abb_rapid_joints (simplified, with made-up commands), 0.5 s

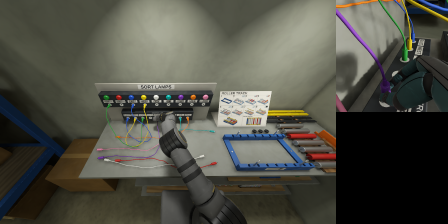R joints -39 64 -39 70 -70 -43 24, 666 244 89, 69 -2 -73, 2 100 0, 2, tips 12 30 104, 14 50 105, 5 38 53. Torso joints 581. Base. Head 0 42. Camera 22 160 741, 75 0 -66, 0 -100 0
MoveAbsJ [-39.1,64.5,-39.1,70.0,-69.5,-42.5,24.2], v10, fine, tool0;
g_MoveTo 1.5;
Set_thumb [12.4,29.9,104.4];
Set_index [13.5,50.1,105.2];
Set_middle [5.4,37.9,52.6];
Set_torso [581.0];
Set_base [0.0,0.0,0.0];
Set_head [0.1,41.5];

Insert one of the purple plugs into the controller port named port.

MoveAbsJ [-37.3,66.3,-39.3,66.2,-70.8,-42.8,26.3], v40, fine, tool0;
g_MoveTo 0.0;
Set_thumb [17.2,63.6,85.3];
Set_index [20.5,17.3,85.7];
Set_middle [5.4,37.4,52.9];
Set_base [0.1,0.0,0.0];
